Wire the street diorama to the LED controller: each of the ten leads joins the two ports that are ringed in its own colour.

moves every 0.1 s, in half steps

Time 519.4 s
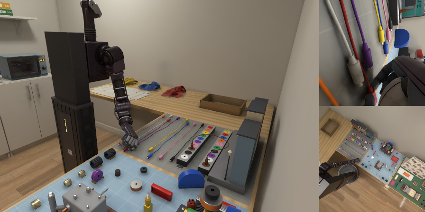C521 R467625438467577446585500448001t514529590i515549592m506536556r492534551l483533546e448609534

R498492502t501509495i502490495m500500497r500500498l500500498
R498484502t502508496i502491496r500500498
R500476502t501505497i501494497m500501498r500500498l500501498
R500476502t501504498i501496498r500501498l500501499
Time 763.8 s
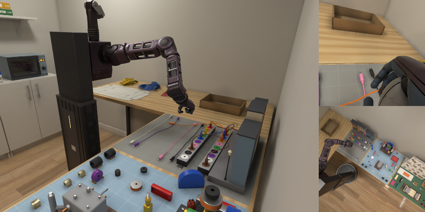C521 R536600492485592535592500539009t514525591i514554592m505537562r492534555l482533550e510518514

R487514524508462504500e489508466
R487514524508462504500e491514468
R487514524508462506500e491516470
R487516524508462506500e487514468
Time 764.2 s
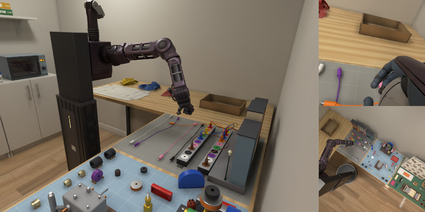C521 R533603496472590534577500563009t514525591i514554592m505537562r492534555l482533550e508520507

R485522526506462506500e489522466
R483540529506468506500e485530462
R483558529504476506500e483542459
R487552524502486502500e483538463
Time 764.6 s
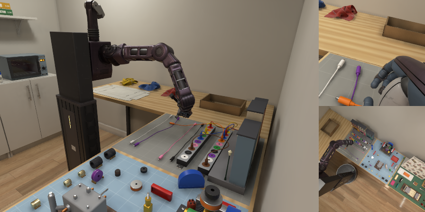C521 R530610501461587531562500578009t514525591i514554592m505537562r492534555l482533550e505525500

R492538516e489528478
R494520508
hold
hold
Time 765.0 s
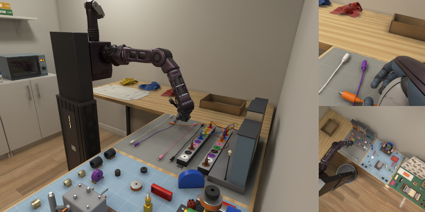C521 R529617504459587530559500581009t514525591i514554592m505537562r492534555l482533550e504529497

R498498502
hold
R492504506
R484510509500502500500
R474518515500504500500
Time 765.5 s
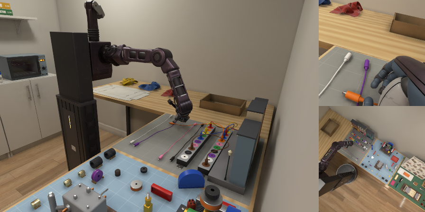C521 R527619505460586530559500580009t514525591i514554592m505537562r492534555l482533550e504529497

R469524519500504500500
R476528515
R486526510
R494520504
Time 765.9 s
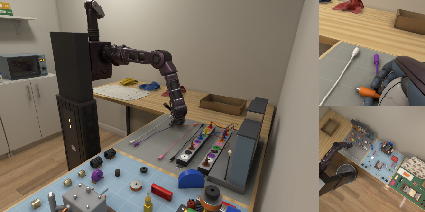C521 R523625507460586531560500580009t514525591i514554592m505537562r492534555l482533550e503531496

R498512502
R498506502
R498504502498502500500
hold
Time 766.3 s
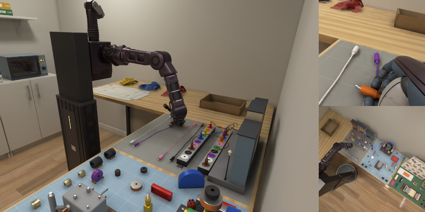C521 R523625508461587531561500579008t514525591i515554591m505537562r492534555l482533550e503532495

hold
Rt500505500i500496501
hold
Ri500496501
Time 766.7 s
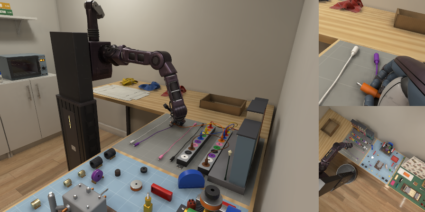C521 R523625508461587531561499579004t514528591i515552592m505537562r492534555l482533550e503532495

Ri500501500
Rt500498499i500498499
Rt501502498i501494498m500500498r500500499l500500499
Rt501506496i501490496m500500497r500500497l501500498
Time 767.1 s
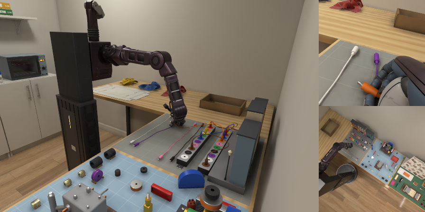C521 R523626508461587531561499579003t515529590i515551591m505537561r492534554l482533549e503532495

Rt501508496i502489496
Rt501508496m500500497l501500498
R496498498r500500498l500500498
R496496500m500500497r500500498
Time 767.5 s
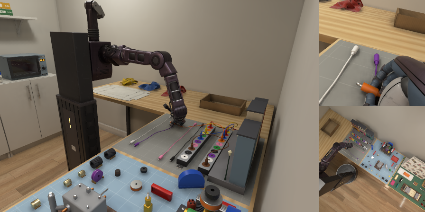C521 R523626507461587531561500579000t515530589i516549591m505537558r492534552l483533547e503532495

R496496502i501491496r500500498l500500498
R498494502t501508497m500500497r500500498
R498488500
R498484500m500500498r500501498l500501498
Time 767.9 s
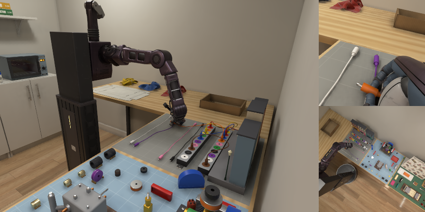C521 R523624507461587531561500579000t514530589i515549591m506537555r492533550l482533545e503531496

R498478502
R500476504i502491495m500501498
R498484502
Rr500501499l500501499
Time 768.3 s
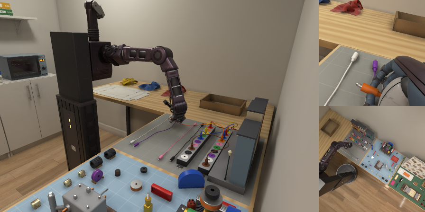C521 R523620507461587530561500579001t514530589i516549591m506538553r492534548l482534544e504527498

hold
hold
R498504502
R498510502
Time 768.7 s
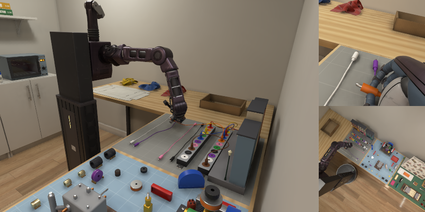C521 R523621507460587530561500579001t514530589i516549591m506538553r492535547l482535543e504527498

R500516502
R500520502
R498518502
R498512502
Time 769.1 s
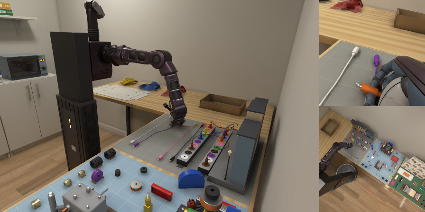C521 R523625507460587531561500579001t514530589i516549591m506538553r492535547l482535543e503531496

hold
hold
R500500502
hold
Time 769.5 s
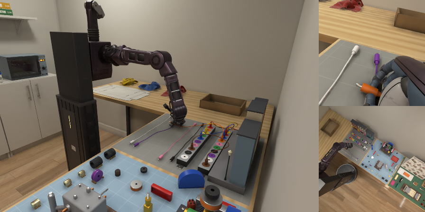C521 R523626507460587530561500579001t514530589i516549591m506538553r492535547l482535543e503532495

hold
R498498502
Ri501490495r499501500
Rt501507497i501492496m500500501l500500501
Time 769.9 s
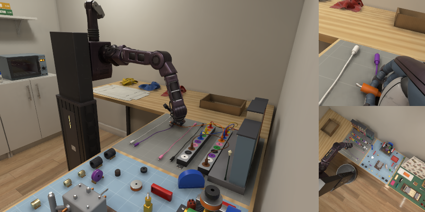C521 R523626507460587531561500579001t514530589i516549591m506538553r492536547l482535543e503532495

Rt501501500i500498499m500499505r500500501
Rt500496501i499504500m500499509r500499504l500499504
Rt500495501i499506500r500498507l501498506
Rt500495501i498506500
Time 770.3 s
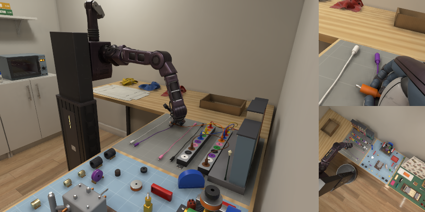C521 R523626507460587531561500579006t514526590i515553591m506537561r491534553l482533548e503532495

Rt500497500
Rt500499500m500500501r500500502
Ri499502501l500500501
R502494500
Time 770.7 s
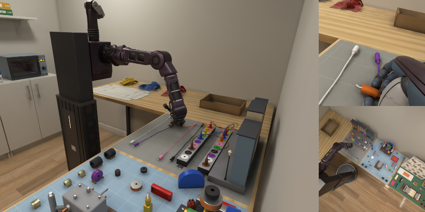C521 R523625507461587531561500579009t514524590i514555591m506537562r491534555l482533550e503532495

R506486496i499501501
R514474490i500499500
R520462485
R518464485i500498499
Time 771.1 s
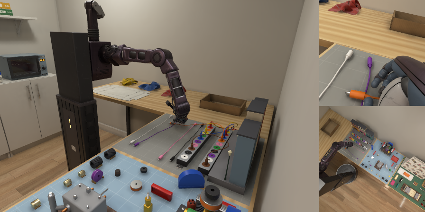C521 R527619505461587530561500579010t514524590i514555592m506537562r491534555l482533550e504529497

R514474488
R508486494
R502492498
hold
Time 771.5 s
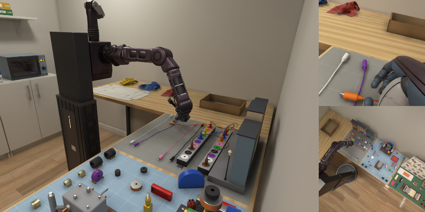C521 R528617503460587530561500579009t514524590i515554591m506537562r491534555l482533550e504528498

hold
R494504508500494500500
R488510512500490500500
R477518517500484500500
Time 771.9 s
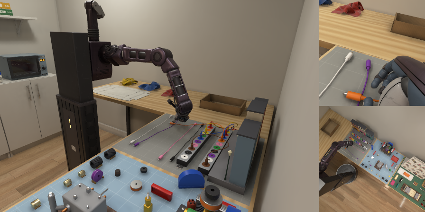C521 R527618504459587529557500582009t514524590i515554591m506537562r491534555l482533550e504528497

R473522523500480500500
R479524519500484500500
R490524510500492500500
R496518504
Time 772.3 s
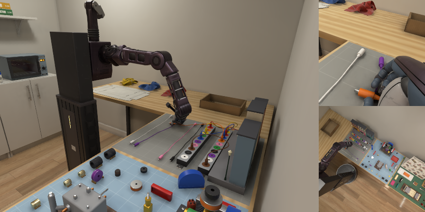C521 R523623507456587525549500587009t514524590i515554591m506537562r491534555l482533550e503532496

R496512502
hold
hold
hold
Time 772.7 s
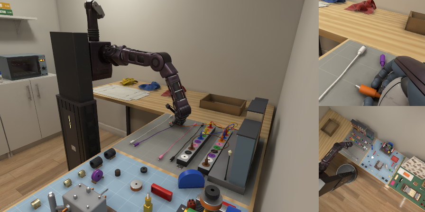C521 R523625507456586525549500587009t514524590i515554591m506537562r491534555l482533550e502533495

hold
Rt500504500i500495500
hold
hold
Rt500502500i500495500
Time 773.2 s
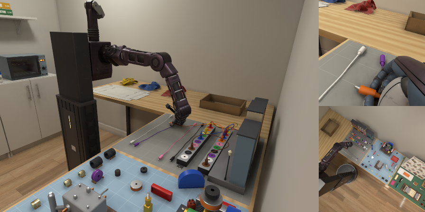C521 R523625507456586525549500587004t514527591i515550592m506537562r491534555l482533550e502533495

Rt500498500i500499500
R498500502t501502498i501496498m500500499r500500499l500500499
Rt501508496i502492495m500500497r500500497l501500498
Rt501511495i502490494
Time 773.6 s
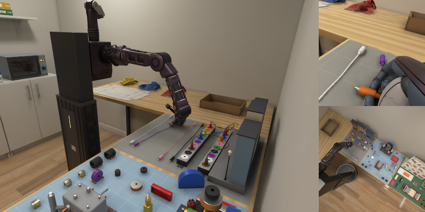C521 R523625507456586525549500587002t515528590i516548591m506537561r491534554l482533549e502533495

Rm500500497l501500498
Ri501491496m500500497r500500498l501500498
R500496502r500500498
R500494502m500500497r500500498l500500498
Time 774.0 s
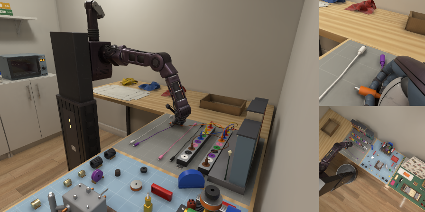C521 R523625507456586525549500587001t514528590i515547591m506537557r492534552l483533547e502533495

R498492502i502490495r500500498l500500498
R498488502
R498482502m500500498r500500498l500501498
R498476502
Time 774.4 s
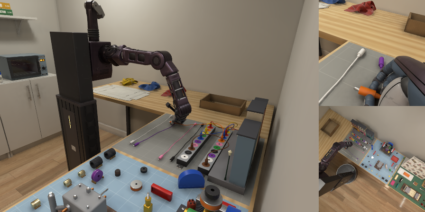C521 R523623507456586525549500587001t514528590i516547591m506537555r492534550l482533545e503531496

R498476502
R498484502m500501499r500501499l500501499
hold
hold
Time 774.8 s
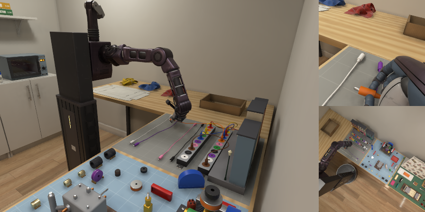C521 R523619507456586525549500587002t514528590i516547591m506538553r492534548l482534543e504528498

hold
Rr500501499l500501499
R500496500498500498500t502513493i503488492
R506486498496504494500t502516491i503485490
R512470494494508490500r499501500
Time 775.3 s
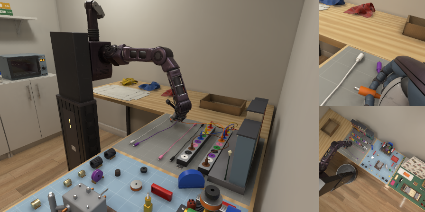C521 R523619507457587524550500587002t514528590i515547591m506538553r492535547l482535543e505527499

R522450489491514484500t502517491
R531436483487520478500i503484490
R535432481483522475500
R537430479483524475500i503484489
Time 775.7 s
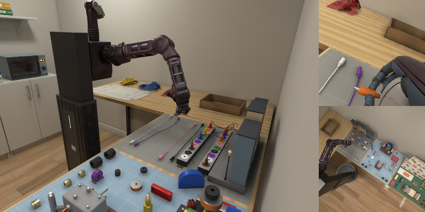C521 R531607503475595520561500579001t514529590i516547592m506538553r491536547l481535542e506513506

R539436479481524475500
R539444479481522475500
R541450477479522477500
R543456477479524479500
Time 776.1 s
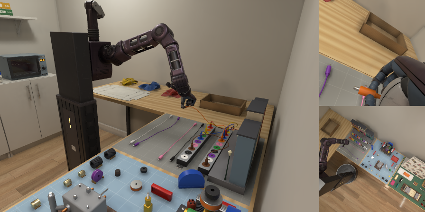C521 R540594498495599509574498568001t514529590i516547592m506538553r491536547l481535542e504501513

R545462479479524481500e489466518
R547464477477522481500
R547466477475522481500
R549470478475524481500
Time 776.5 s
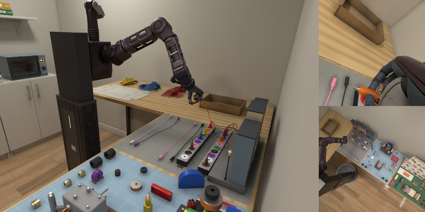C521 R550587492508599491584498555001t514529590i516547592m506538553r491536547l481535542e503495517

R549472478475524483500
R549474478472524485500
R547476479472524485500
R543482481472522485500
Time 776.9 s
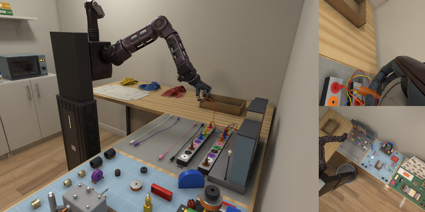C521 R561581486516594470592497539001t514529590i516547592m506538553r491536547l481535542e503493524

R539488483472522487500
R532496485470524489500e530544575
R526506489470524489500e537570599
R522516493470524491500e535594605
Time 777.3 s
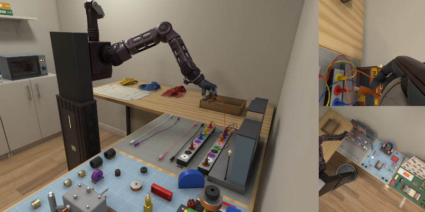C521 R569580482516584449597496524001t514529590i516547592m506538553r491536547l481535542e509501539

R514524496470524491500e525604595
R506534498470524493500e513608582
R498544500470524495500e504612572
R494552502470524497500
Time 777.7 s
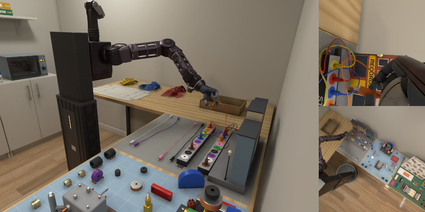C521 R571587480509571430600495507001t514529590i516547592m506538553r491536547l481535542e512523557

R490560504468524497500
R490564504470524497500
R490568502474520499500
R492566500480516501500t504517490
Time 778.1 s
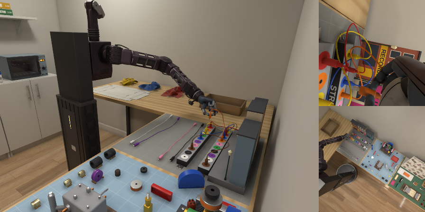C521 R569600481497554416599494492001t514529590i516547592m506538553r491536547l481535542e508550566

R492556496
R494540494
R496528496
R498516498
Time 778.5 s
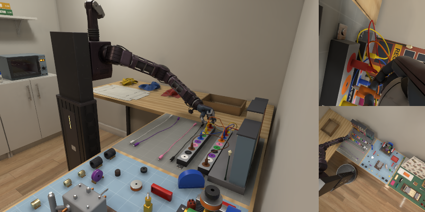C521 R568609480493550414599494488001t515529590i516547592m506538553r491536547l481535542e505560563

hold
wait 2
R498498500
hold
R500498500
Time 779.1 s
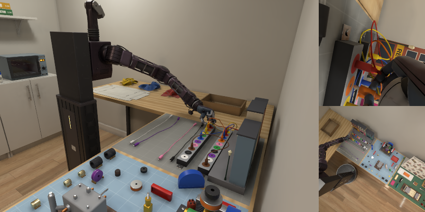C521 R568611479493551414599494489001t515529590i516547592m506538553r491536547l481535542e505561563

hold
R498498500
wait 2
R500500500492502504500
R500502500484502507500
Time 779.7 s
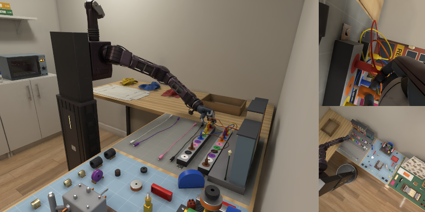C521 R568611479492549413599495488001t515529590i516547592m506538553r491536547l481535542e505562563

R498502500
R498504500496500502500
hold
R498504500
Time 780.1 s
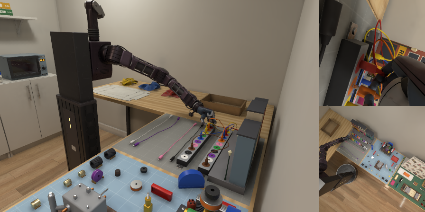C521 R568612479491544411599497488001t515529590i516547592m506538553r491536547l481535542e504564562

R498504502
R498504500
R498504500
R498504500
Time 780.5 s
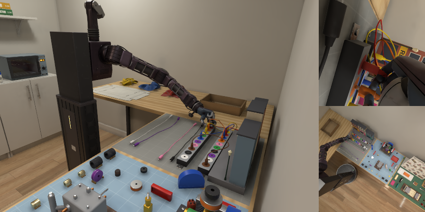C521 R568613479491544411599497488001t515529590i516547592m506538553r491536547l481535542e504565561

hold
R498502500
hold
hold
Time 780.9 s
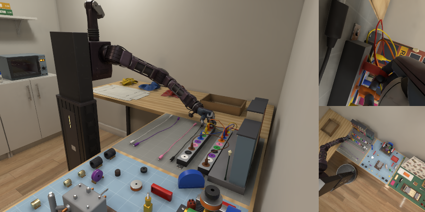C521 R568613479491544411599497488001t515529590i516547592m506538553r491536547l481535542e504565561

R498506502t502518489i503483488
R496510502t502519489
R498512502i504482488
R498514500
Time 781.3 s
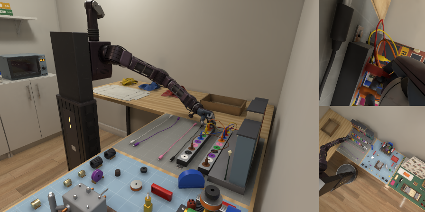C521 R568614479491544411599496488001t514529590i515547592m506538553r491536547l481535542e504566561

R494512500i504482487
R492510502
R496508500
R498508500
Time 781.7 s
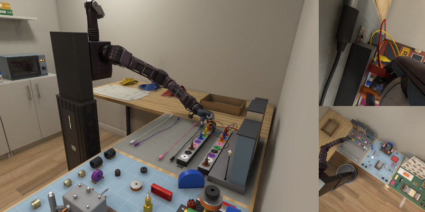C521 R568615479491544411599496488000t513530590i515548592m506538553r491536547l481535542e503567561

hold
hold
R498504500t504516491i504483489l500500501
R498498500t502508495i502492494m500499504r500499503l501499503
R498492502t501499499i500503498m500498506r501497505l501498505
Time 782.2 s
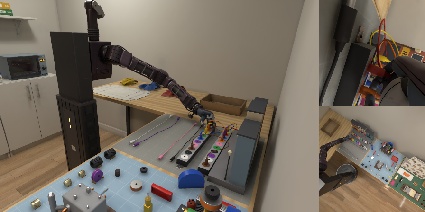C521 R568615479491544411599497488001t514529590i516548592m506537555r491535549l482535544e504566561

R496484504t500495500i499507499m500500505r501499504
R496470514i499507500m499500506
R491456528t500496501i499506501m499500505r500500502l500500501
R477446543t500499501i499502501m500500503l500500501
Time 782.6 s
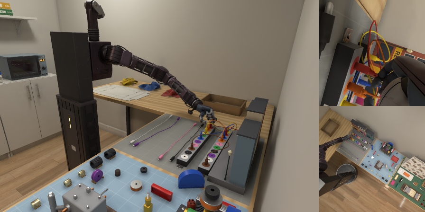C521 R567608483491544411599497488009t514524590i515555591m505536562r492534553l482533548e504562566

R460444553i500499500l500500501
R461454547r500500502l500500501
R473468533i500499500l500500501
R486484516l500500501
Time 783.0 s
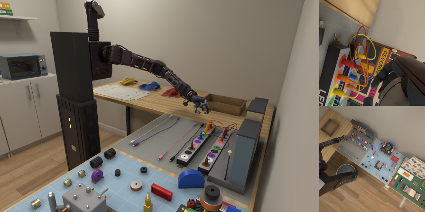C521 R561600492491544411599497488009t514525591i515554592m506537562r492534555l482533549e500555578

hold
Rl500499501
hold
R498500498
R491508482
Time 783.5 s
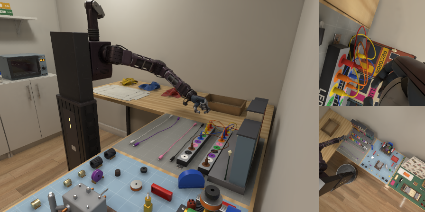C521 R560599492491544411599497488009t514525591i515555592m506537562r492534555l482533550e500554579

R474526439504504500500
R446546382510508500500
R409556333518512501500e525562397
R374548304524520499500e520566371
